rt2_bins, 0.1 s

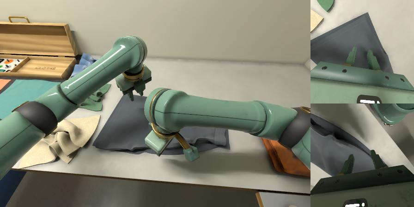R 382 1 875, 13 0 -99, -83 55 -11, 50. L 565 121 897, 19 6 -98, 66 -74 8, 32. Base. Head 6 49. Camera 171 8 1305, 66 6 -75, 10 -100 0

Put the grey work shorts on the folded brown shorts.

0 128 131 126 127 127 135 138 134 122 126 130 127 115 181 128 128 128 128 128
